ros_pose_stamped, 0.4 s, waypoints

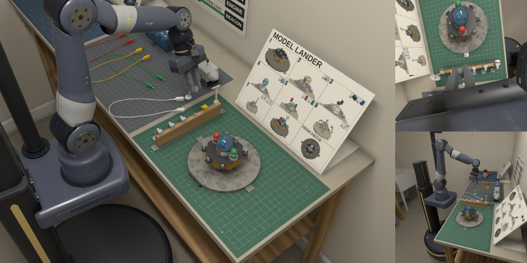R 449 -3 204, 9 -32 -94, -97 -24 -1, 14. Base. Camera -35 -890 1096, 33 59 -74, 87 -49 -1
pose: {position: {x: 0.4492, y: -0.0027, z: 0.2042}, orientation: {x: 0.777, y: -0.606, z: 0.135, w: 0.102}}
gripper: {position: 0.0144}
base: {forward: 0.0000, left: 0.0000, turn_left: 0.000}

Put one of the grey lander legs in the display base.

pose: {position: {x: 0.4187, y: -0.0881, z: 0.1953}, orientation: {x: 0.890, y: -0.425, z: 0.149, w: 0.067}}
gripper: {position: 0.0004}
base: {forward: 0.0002, left: 0.0000, turn_left: 0.000}
